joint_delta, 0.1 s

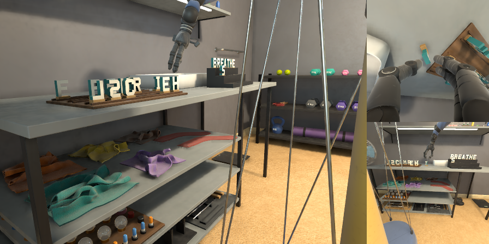R joints 73 55 -99 104 -50 -9 9, 723 -258 919, 15 32 -94, -58 80 18, 28, tips 0 -24 176, 15 23 178, -15 31 178. Torso joints 912. Base. Camera -118 645 906, 64 -74 -21, -76 -65 -2

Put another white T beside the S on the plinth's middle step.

R533437484480389475568500t500499500i500500499m500499500 B500500500
